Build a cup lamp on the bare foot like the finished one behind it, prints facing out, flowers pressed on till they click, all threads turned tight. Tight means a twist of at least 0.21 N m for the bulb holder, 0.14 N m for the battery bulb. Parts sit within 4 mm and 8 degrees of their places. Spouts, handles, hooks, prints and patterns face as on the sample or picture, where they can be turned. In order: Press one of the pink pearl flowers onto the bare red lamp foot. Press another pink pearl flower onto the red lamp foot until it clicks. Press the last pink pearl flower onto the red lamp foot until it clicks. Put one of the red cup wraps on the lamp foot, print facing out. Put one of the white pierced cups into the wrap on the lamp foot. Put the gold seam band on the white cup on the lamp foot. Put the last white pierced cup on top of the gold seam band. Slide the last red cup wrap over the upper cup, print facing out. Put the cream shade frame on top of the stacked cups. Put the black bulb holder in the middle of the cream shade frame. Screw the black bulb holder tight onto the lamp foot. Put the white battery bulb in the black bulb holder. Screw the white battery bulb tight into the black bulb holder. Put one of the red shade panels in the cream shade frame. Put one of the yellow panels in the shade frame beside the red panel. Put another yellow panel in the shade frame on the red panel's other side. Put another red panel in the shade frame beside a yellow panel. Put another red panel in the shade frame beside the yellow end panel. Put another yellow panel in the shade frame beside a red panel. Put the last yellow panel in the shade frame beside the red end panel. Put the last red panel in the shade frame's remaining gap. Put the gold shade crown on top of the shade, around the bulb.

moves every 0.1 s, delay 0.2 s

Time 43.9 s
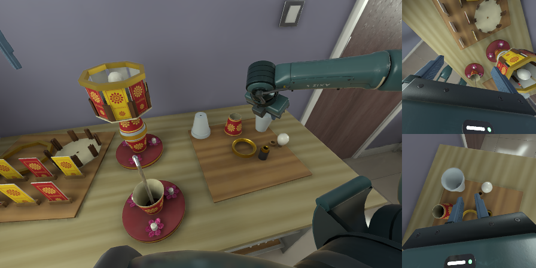C541 R561585371546578543564505423026e600526312 L403531318500600500559500581110e400489244 E476541

R519511529503507500500
R512507519502503500500
R505504510
R501502504500500500500
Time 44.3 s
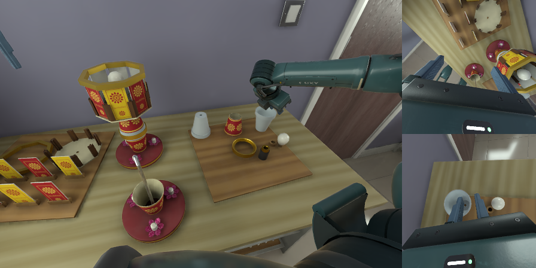C541 R570589384551577539553508415026e598528315 L403530318500600500559500581110e400488244 E476541

hold
R499500500
hold
hold
hold
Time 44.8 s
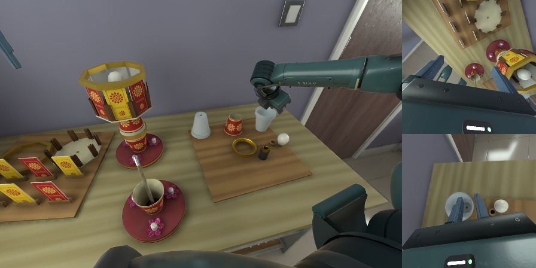C541 R571590385551577539553508415026e597528315 L403530318500600500559500581110e400488244 E476541

R499500500
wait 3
R500505499500500500496
R499511499
R499516499
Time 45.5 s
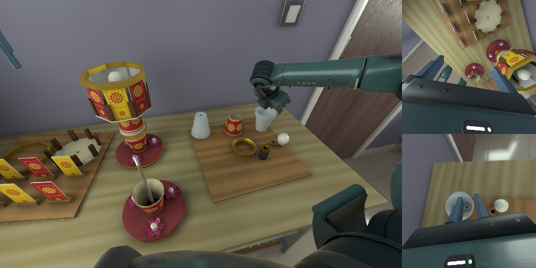C541 R570590385551577539553508415026e597529316 L403530318500600500559500581110e400488244 E476541

R500517500
R500516500
R500511500
R500507500
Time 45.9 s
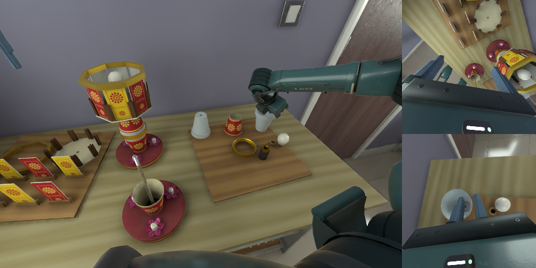C541 R570596384551577539553508415022e596531317 L403530318500600500559500581110e400488244 E476541

hold
R500500500
R500499500500500500478
hold
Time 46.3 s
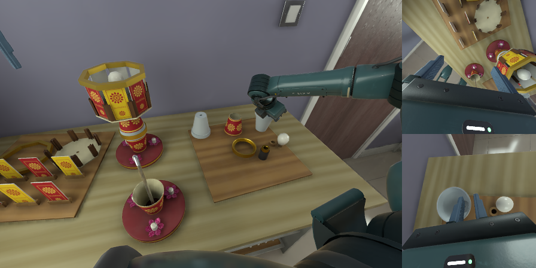C541 R570599385551577539553508415022e596531317 L403530318500600500559500581110e400488244 E476541

R500500500
hold
hold
hold
